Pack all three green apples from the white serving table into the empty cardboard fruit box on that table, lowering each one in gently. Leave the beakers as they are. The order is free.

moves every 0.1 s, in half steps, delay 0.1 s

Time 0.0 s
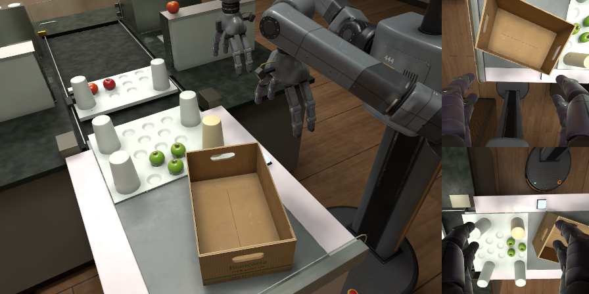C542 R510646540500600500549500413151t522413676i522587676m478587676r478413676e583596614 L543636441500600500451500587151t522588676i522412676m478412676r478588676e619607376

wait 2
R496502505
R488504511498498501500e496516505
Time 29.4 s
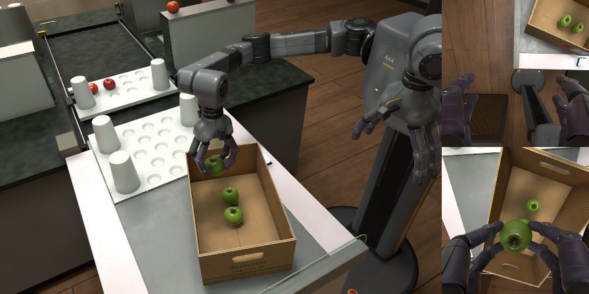C542 R496685438498599490587507549044t523469675i522533675m478531675r478470675e533638545 L600636398500600500451500587151t522588676i522412676m478412676r478588676e686613352

R554540418
R551554424
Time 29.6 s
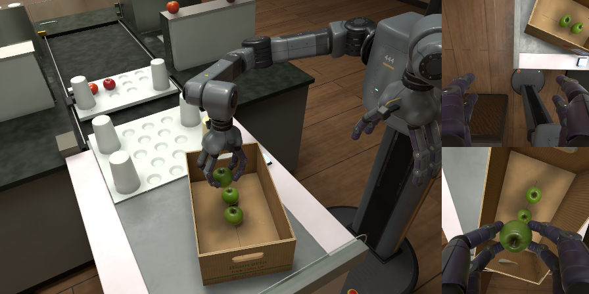C542 R501688432498599490587507549044t523469675i522533675m478531675r478470675e533639538 L600636398500600500451500587151t522588676i522412676m478412676r478588676e686613352

R542566431499502502500
R534580444
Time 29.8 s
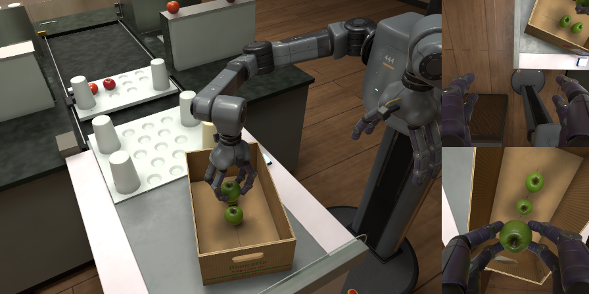C542 R507695421498600490587507549044t523469675i522533675m478531675r478470675e533641531 L600636398500600500451500587151t522588676i522412676m478412676r478588676e686613352

R524586455
R516590467
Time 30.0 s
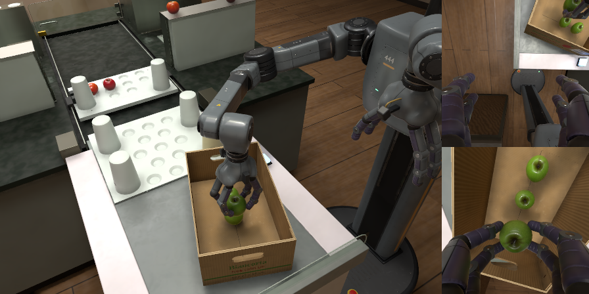C542 R511705415497600491587507548044t523469675i522533675m478531675r478470675e535644525 L600636398500600500451500587151t522588676i522412676m478412676r478588676e686613352

R509586478
R502578488i501482495m501484495r501516495
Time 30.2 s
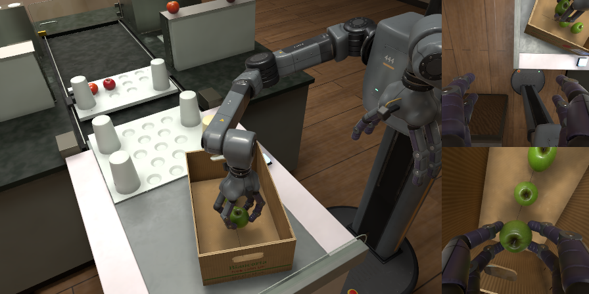C542 R512714411497600491587507548044t523469675i522533675m478531675r478470675e536648522 L600636398500600500451500587151t522588676i522412676m478412676r478588676e686613352

R498568493
R499556496
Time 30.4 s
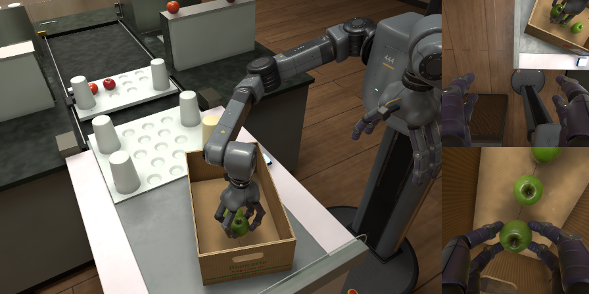C542 R512723410497600491587507548044t523469675i522533675m478531675r478470675e538652520 L600636398500600500451500587151t522588676i522412676m478412676r478588676e686613352

R499548498i501482496m501484496r501516496
R499536498i501482496m501484496r501516496
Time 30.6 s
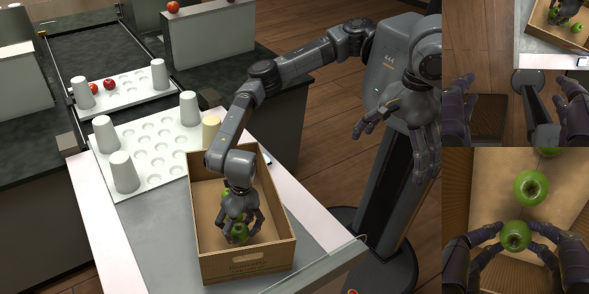C542 R512729409497599490587507548044t523469675i522533675m478531675r478471675e539654519 L600636398500600500451500587151t522588676i522412676m478412676r478588676e686613352

R499526498i501482495m501484496r501516495
R501516498
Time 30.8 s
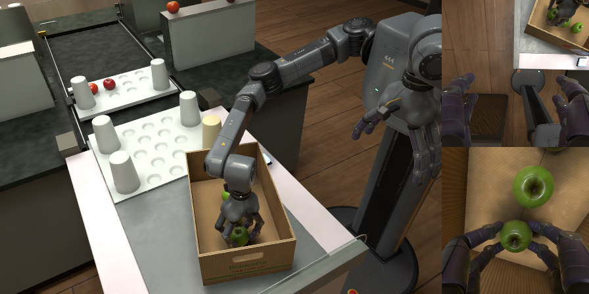C542 R512732409497599490587507548044t523469675i522533676m478531675r478471675e539656518 L600636398500600500451500587151t522588676i522412676m478412676r478588676e686613352

R500508500
hold
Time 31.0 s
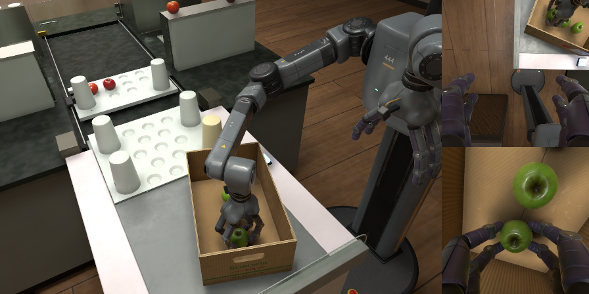C542 R512734409497599490587507548044t523469675i522533676m478531675r478471675e540657518 L600636398500600500451500587151t522588676i522412676m478412676r478588676e686613352

Ri501482495m501483495r501516495
Ri501482495m501484495r501516495
Ri501482495m501484495r501516495
Rt499509498i501486497m501488497r501512497
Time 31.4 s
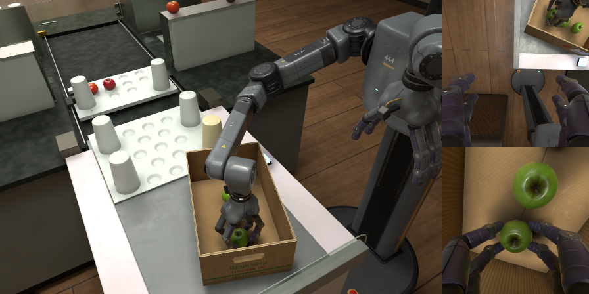C542 R512734409497599490587508548046t523468676i522533676m478531675r478470675e540657518 L600636398500600500451500587151t522588676i522412676m478412676r478588676e686613352

Rt500503499i500495499m500496499r500504499
R499500502t500499500i500501500m500501500r500499500
Rt500498500i500502500m500502500r500498500
R500498500t500497500i500503500m500503500r500497500
R501484502t500496500i500504500m500504500r500496500
R501466504t500487500i500512500m500513500r500486500
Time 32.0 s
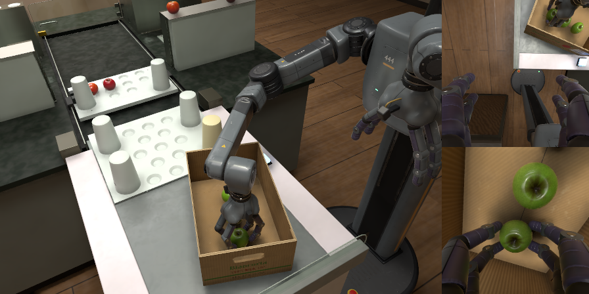C542 R512734409497599490587508548050t523466676i522536676m478533675r478468675e540657518 L600636398500600500451500587151t522588676i522412676m478412676r478588676e686613352

R502438507t499481500i500519500m500519500r500479500
R503414509t499479500i500520500m500522500r500477500
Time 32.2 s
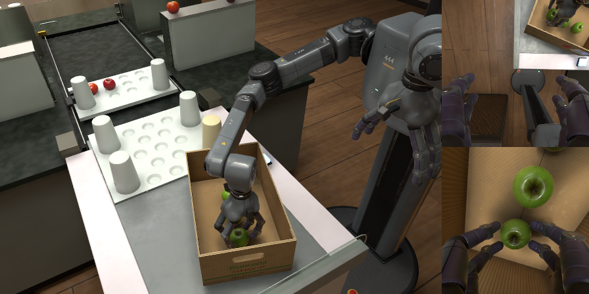C542 R512732409497599490587508548055t523464676i522538676m478536675r478465675e539655519 L600636398500600500451500587151t522588676i522412676m478412676r478588676e686613352

R503398509i500513500m500515500r500485500
R505394510t500494500
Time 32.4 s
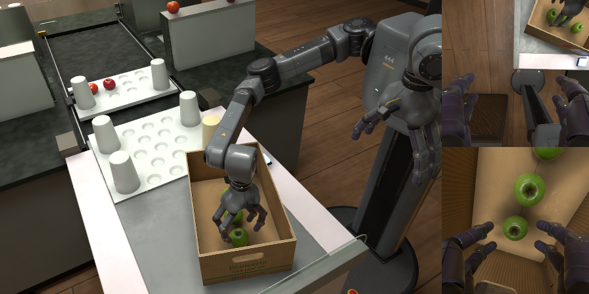C542 R512724410497599490587508548081t522450676i522550676m478548676r478451676e537652521 L600636398500600500451500587151t522588676i522412676m478412676r478588676e686613352

R503392511
R503396511
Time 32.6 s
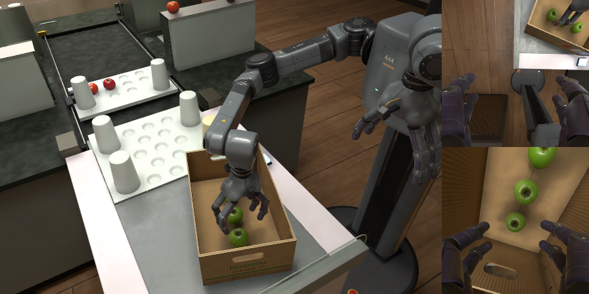C542 R513709411496599489587508548098t522441676i522559676m478559676r478441676e536647522 L600636398500600500451500587151t522588676i522412676m478412676r478588676e686613352

R501408509
R504422507
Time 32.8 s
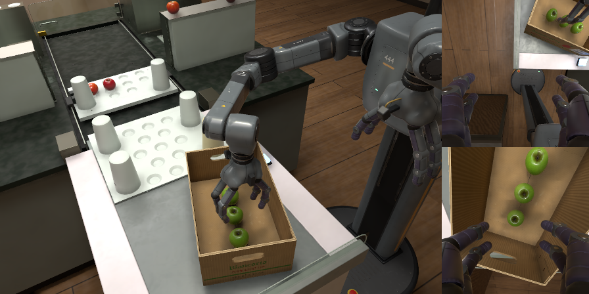C542 R513701412496599489587508548099t522441676i522559676m478559676r478441676e535643523 L600636398500600500451500587151t522588676i522412676m478412676r478588676e686613352

R502440507
R501454504
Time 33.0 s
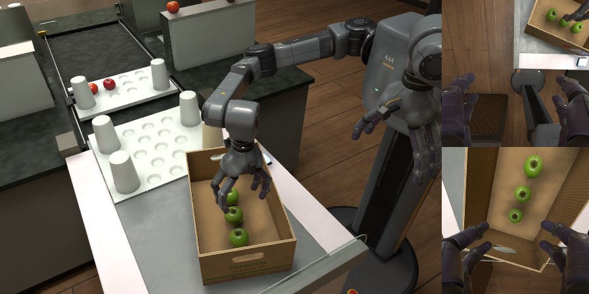C542 R514689413497599490587508548099t522441676i522559676m478559676r478441676e534639524 L600636398500600500451500587151t522588676i522412676m478412676r478588676e686613352

R501476502
hold
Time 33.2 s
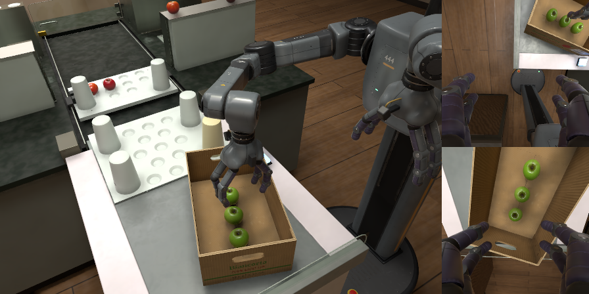C542 R514684414497599490587508548099t522441676i522559676m478559676r478441676e534637524 L600636398500600500451500587151t522588676i522412676m478412676r478588676e686613352

hold
hold
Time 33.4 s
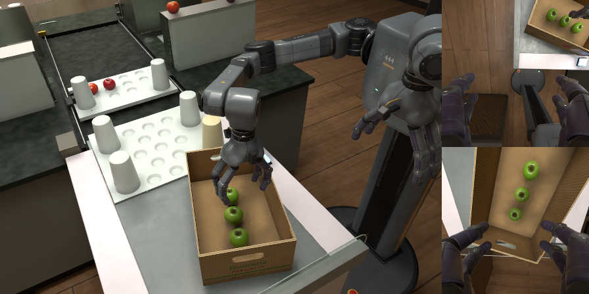C542 R514683414497599490587508548099t522441676i522559676m478559676r478441676e534637524 L600636398500600500451500587151t522588676i522412676m478412676r478588676e686613352

hold
hold
